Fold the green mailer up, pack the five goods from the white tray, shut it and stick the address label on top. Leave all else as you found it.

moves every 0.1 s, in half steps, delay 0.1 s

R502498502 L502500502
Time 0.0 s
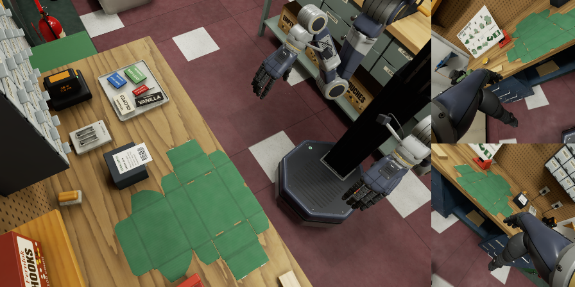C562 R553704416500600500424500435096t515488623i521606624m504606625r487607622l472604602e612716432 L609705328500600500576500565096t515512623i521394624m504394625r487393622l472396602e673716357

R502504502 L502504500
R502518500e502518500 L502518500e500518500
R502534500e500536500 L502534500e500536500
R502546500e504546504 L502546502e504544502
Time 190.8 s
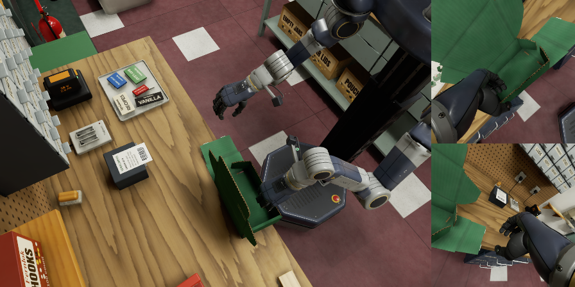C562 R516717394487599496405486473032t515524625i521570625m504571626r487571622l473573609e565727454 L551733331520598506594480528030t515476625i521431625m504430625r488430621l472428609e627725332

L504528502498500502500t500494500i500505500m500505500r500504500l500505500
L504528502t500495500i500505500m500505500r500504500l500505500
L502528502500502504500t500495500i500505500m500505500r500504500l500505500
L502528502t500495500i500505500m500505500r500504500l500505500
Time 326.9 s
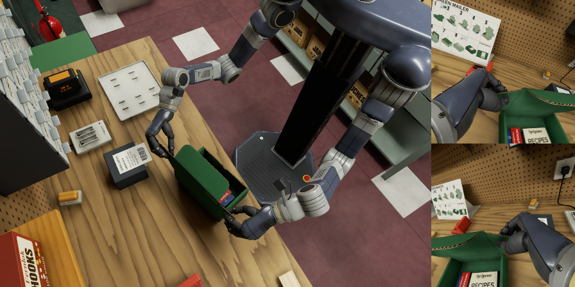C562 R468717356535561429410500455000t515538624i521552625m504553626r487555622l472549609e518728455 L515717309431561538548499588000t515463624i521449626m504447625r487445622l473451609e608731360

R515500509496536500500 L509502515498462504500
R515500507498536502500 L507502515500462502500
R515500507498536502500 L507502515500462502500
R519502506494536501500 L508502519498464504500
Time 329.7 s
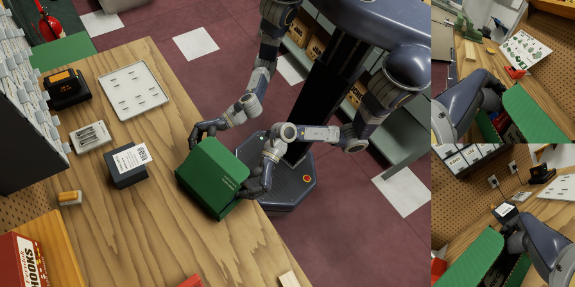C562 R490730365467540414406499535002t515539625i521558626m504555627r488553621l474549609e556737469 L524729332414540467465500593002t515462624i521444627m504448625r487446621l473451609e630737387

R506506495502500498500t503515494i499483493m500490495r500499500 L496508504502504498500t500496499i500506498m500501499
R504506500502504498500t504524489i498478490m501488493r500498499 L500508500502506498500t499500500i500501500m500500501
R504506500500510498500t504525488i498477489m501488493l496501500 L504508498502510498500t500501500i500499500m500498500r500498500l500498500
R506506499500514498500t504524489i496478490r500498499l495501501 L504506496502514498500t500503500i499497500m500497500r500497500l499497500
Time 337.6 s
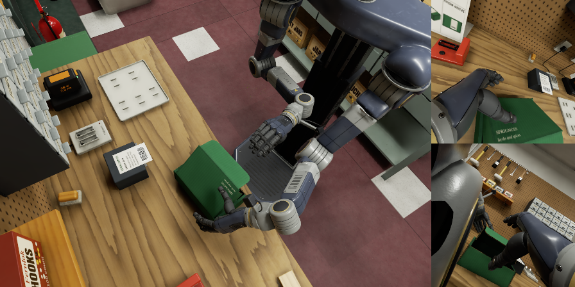C562 R542717359441553439463415462096t515488623i521606624m504606625r487607622l473601604e554737471 L501722319450550571565467569090t514505624i521401625m503400625r487400621l472401605e585720360

hold
L500498502
L496494500502500500500
L494490501504500498500e504494480
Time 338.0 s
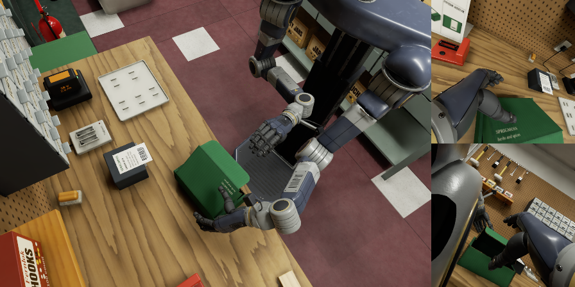C562 R542717359441553439463415462096t515488623i521606624m504606625r487607622l473601604e554737471 L501722319450550571565467569090t514505624i521401625m503400625r487400621l472401605e585720360

L492490499503500494500e513494467
L492492499505498492500e519492462
L494498499507496491500e521490460
L500506498507496489500e525490460
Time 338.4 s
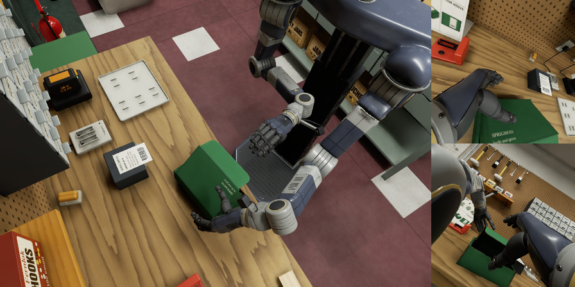C562 R542717359441553439463415462096t515488623i521606624m504606625r487607622l473601604e554737471 L499721319451550572562462568090t514505624i521401625m503400625r487400621l472401605e587719354

L504512496507496487500e525490460
L505514493507494487500e523490464
L508516495507494487500e519492470
L508514497505496492500e516494478
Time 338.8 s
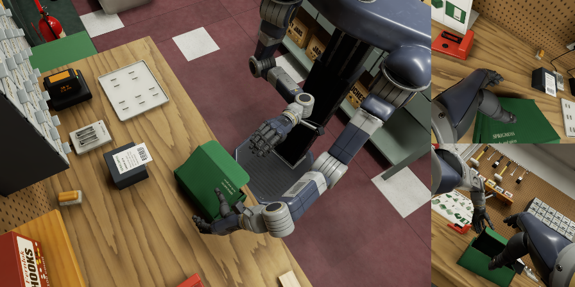C562 R542717359441553439463415462096t515488623i521606624m504606625r487607622l473601604e554737471 L500724317453550573556452568090t514505624i521401625m503400625r487400621l472401605e593717346

L506508497504498496500e509496487
L502502500
hold
hold
hold
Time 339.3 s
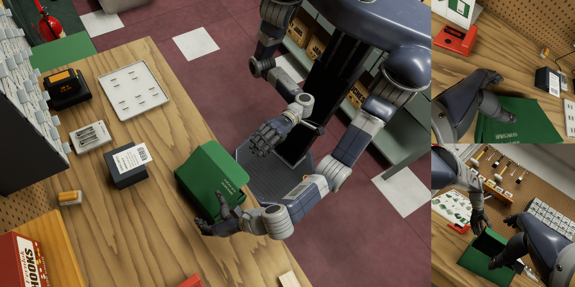C562 R542717359441553439463415462096t515488623i521606624m504606625r487607622l473601604e554737471 L500726317454550574553449568090t514505624i521401625m503400625r487400621l472401605e595716343

hold
R500502500 L502500504
R493516489500502500500 L507510505502496496500
R486530477500504500500 L509522507503494492500
R484538473500506500500 L511522507503494492500
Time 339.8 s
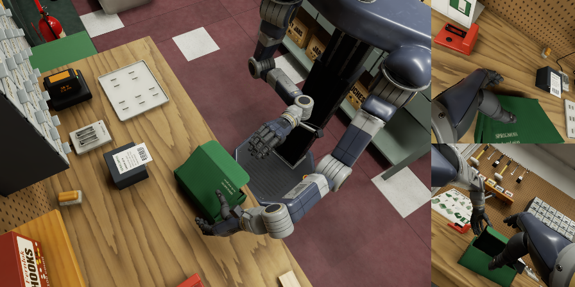C562 R541720357441553439463415462096t515488623i521606624m504606625r487607622l473601604e553737470 L501727317454550573551447568090t514505624i521401625m503400625r487400621l472401605e596717343

R484540473500506500500 L513518509503496494500
R486538477500504500500 L513514511503496494500
R486534483500504500500 L513512511
R489532489500502500500 L509508507502498496500
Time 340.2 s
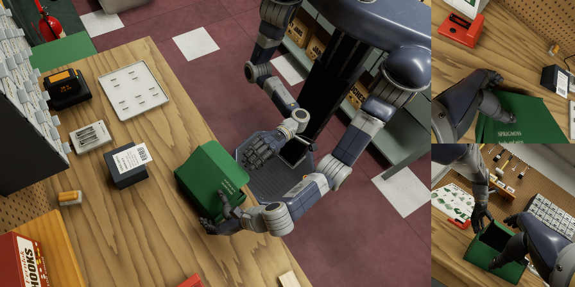C562 R537728351438553442462415464096t515488623i521606624m504606625r487607622l473601604e549738464 L503731319454550573546443568090t514505624i521401625m503400625r487400621l472401605e597719345

R491532493
R492524495505500493500
R492518497511500489500
R494516497513500485500
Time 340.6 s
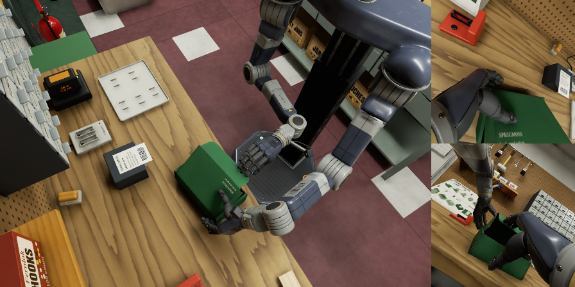C562 R535735349439556444459417462096t515488623i521606624m504607625r487607622l473601604e548738462 L504732319454550573544442568091t516506624i521401625m503400625r487400621l472401605e598720346

R492514495515500483500
R490514495515500485500
R489512493515500485500m500498501
R489510491513500485500
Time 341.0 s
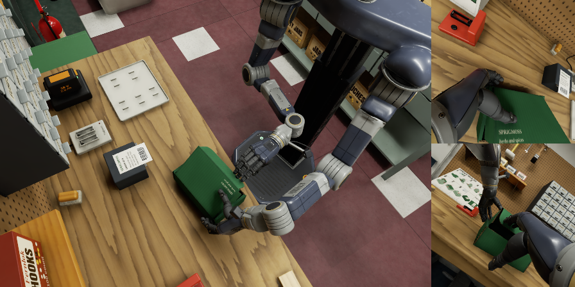C562 R534738348446568450450427453096t515488623i521606624m504608625r487607622l473601604e546737460 L504732319454550573544442568090t515506624i521401625m503400625r488399621l472401605e598720346

R489510493513500485500m501497501
R494512499515500485500 Lr500501501
R500514502517500482500
R505514506515500483500 Lr500502501
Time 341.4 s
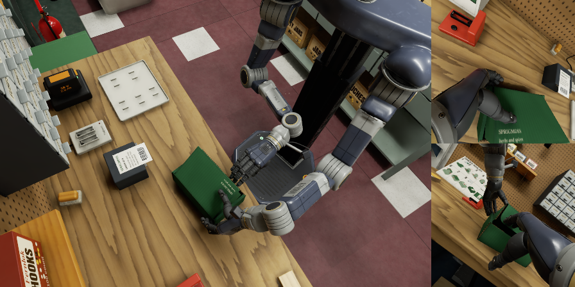C562 R533741347454578458443438446096t515488623i521606624m504605625r487607622l473601604e544737456 L504732319454550573544442568090t515506624i521401625m503400625r488399621l472401605e598720346

R507514507513498487500
Rm500501500 Lr499503500
R500500502502500498500
R500498502m499503499
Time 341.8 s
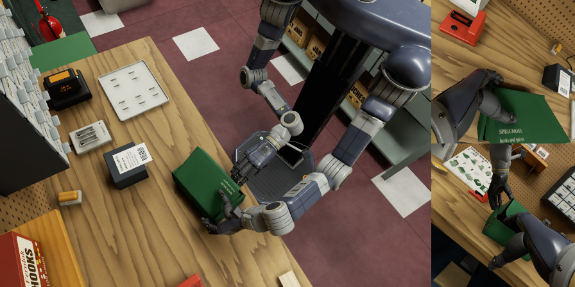C562 R534744348461584464439446442096t515488623i521606624m505604626r487607622l473601604e544737454 L504732319454550573544442568090t515506624i521401625m503400625r488399622l472401605e598720346

hold
Lr499503501
Rm500504499
R498498502m500504499
R494494503500498500500
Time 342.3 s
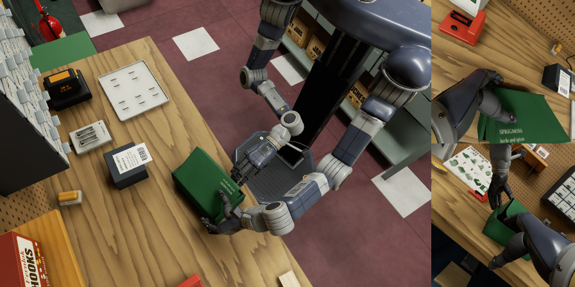C562 R534744348461585464439447442096t515488623i521606624m504605625r487607622l473602604e543737454 L504732319454550573544442568090t516506624i521401625m503400625r487400622l472401605e598720346

R490492503500496500500 L503500506494500505500
R490492503500496498500m500504499 L507502509489500513500
R492494503m500505499 L511508513484502520500t496500500r500502500
R496496502500498500500m500506499 L513512515478502524500t493500500
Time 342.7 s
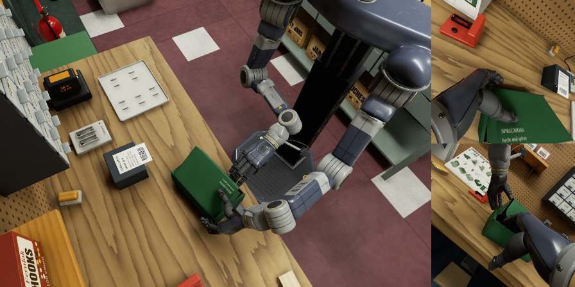C562 R533743349462585463440447440096t515488623i521606624m504604625r487607622l473602604e544737456 L504732319451551571547447570090t520506625i521401625m503400625r487401622l472401605e599722347

Rm500507499 L513512515478500522500t490500500r501499500
Rm500507499r500502499 L511514513480500520500t487499499
Rm500509499r500503499 L509514511485502513500
Ri500503499r500504498 L505514510r500499499
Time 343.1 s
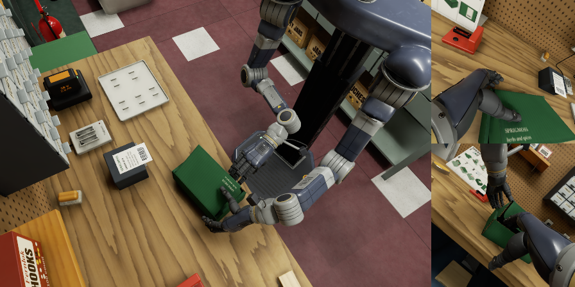C562 R532744349463586464439448440096t515488623i521603625m504603626r487604622l473602604e544737456 L506732320443552564554465577092t526507624i521401625m503400625r488401622l472401605e606728355

Ri501504499m500511498r500505498 Lt479498499
Rm500511497 Lt476498499
Ri501504498m500512497r500505499 Lt475497499
Ri500505498 L503512508t474497500
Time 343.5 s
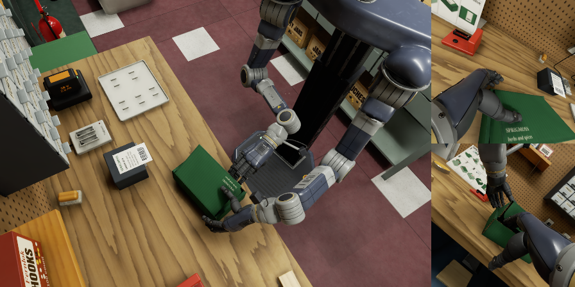C562 R532744349464586464439449439096t515488623i521604625m504603626r487605621l473602603e544737456 L506733321442551563555467577092t527507623i521401625m503400625r488400621l472401605e606729356

R502494502498500502500m500513496r500505499 L503506506496500500500t476497500
R507500505i500504498 L502498502498500500500t476495498
R509504515500498502500i500501500m501509497r500499500 Lt481496497
R512500525496496502500m501506498r500497501
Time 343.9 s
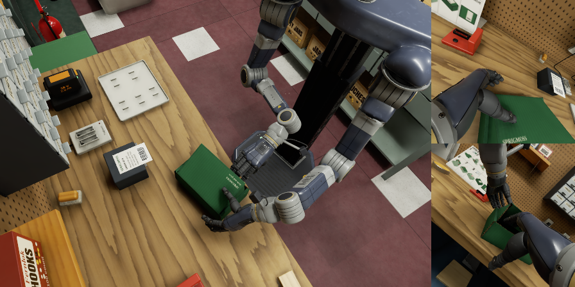C562 R533744349463586464439449440096t515488623i521606624m504609625r487610621l473602603e545737456 L506732321442551563554466577090t514506625i521401625m503400625r488400621l472401605e606729356

R521500532493496507500m500504499 Lt489499498
R529500536489498511500m500502499 Lt493500499
R535500537485500513500m499500500 Lt495501499
R535496533483500518500m500497501 Lt497501499
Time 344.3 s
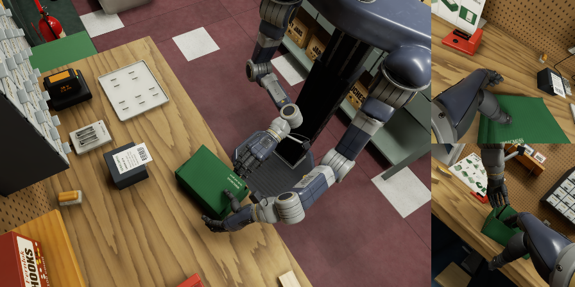C562 R537744356460582459443443441096t515488623i521606624m504613623r487607622l472603603e551738466 L506732321442551563554467577088t504503624i521401625m503400625r488400621l472401605e606729356

R522482518480498522500m500494502 Lt498501499
R504472502476500522500m500494502 Lt501500500
R491472491478500522500 Lt502501501
R482478483482500520500 Lt504501501
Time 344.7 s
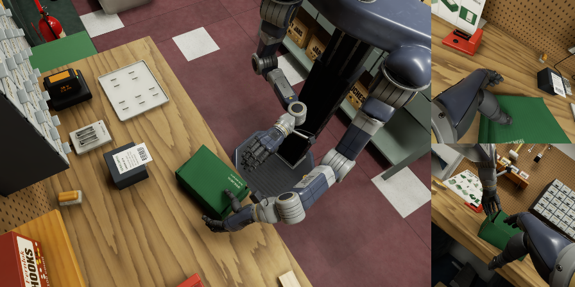C562 R541740359449568447453427451096t515488623i521606624m504608625r487607622l472603603e556737474 L507732321442552563554467577089t505505623i521401625m503400625r488400621l472401605e606729356

R476490478487500511500 L500498502t506501501
R474502478492500505500 Lt507500500
R480512484500500500500
R487516491504500496500 Lt503500500
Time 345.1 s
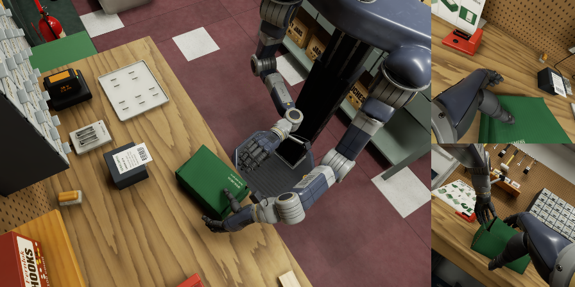C562 R536737354443557441460418459096t515488623i521606624m504607626r487607622l472603603e555737472 L506733321442552563555467577090t512506624i521401625m503400625r488400621l472401605e606729356

R489514493509500491500
R491508493513500489500 Lt501500500
R491504493515500487500
R492504495513500487500
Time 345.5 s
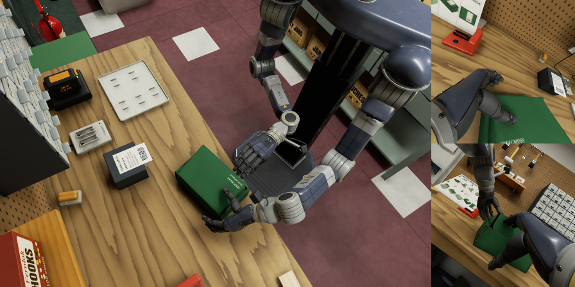C562 R533741352447564445456423454096t515488623i521606624m504607626r487607622l472603603e553737469 L506733321442552563555467577090t514506624i521401625m503400625r488400621l472401605e606729356

R489500493511500487500
R489500493511500489500
hold
Lt499501500
